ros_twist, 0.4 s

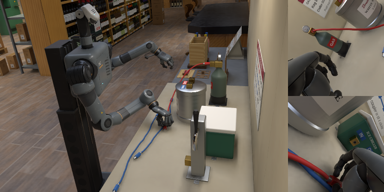R 451 5 11, 5 -35 -93, 93 -31 17, 0, tips 15 30 109, 25 56 109, 6 37 89, -13 40 60. L 443 551 192, 29 22 -93, -83 54 -13, 18, tips 17 -22 108, 26 -70 109, 6 -44 75, -13 -40 66. Base. Camera 611 -1353 872, -18 89 -42, 98 16 -9

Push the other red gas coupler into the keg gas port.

right_twist: {linear: {x: 0.019, y: -0.006, z: 0.014}, angular: {x: 0.00, y: 0.00, z: 0.00}}
right_gripper: {position: 0.000}
right_thumb: {thumb_x: 0.000, thumb_y: 0.000, thumb_z: 0.000}
right_index: {index_x: 0.000, index_y: 0.000, index_z: 0.000}
right_middle: {middle_x: 0.000, middle_y: 0.000, middle_z: 0.000}
right_ring: {ring_x: 0.000, ring_y: 0.000, ring_z: 0.000}
left_twist: {linear: {x: 0.000, y: 0.000, z: 0.000}, angular: {x: 0.00, y: 0.00, z: 0.00}}
left_gripper: {position: 0.018}
left_thumb: {thumb_x: 0.000, thumb_y: 0.000, thumb_z: 0.000}
left_index: {index_x: 0.000, index_y: 0.000, index_z: 0.000}
left_middle: {middle_x: 0.000, middle_y: 0.000, middle_z: 0.000}
left_ring: {ring_x: 0.000, ring_y: 0.000, ring_z: 0.000}
cmd_vel: {linear: {x: 0.000, y: 0.000}, angular: {z: 0.000}}
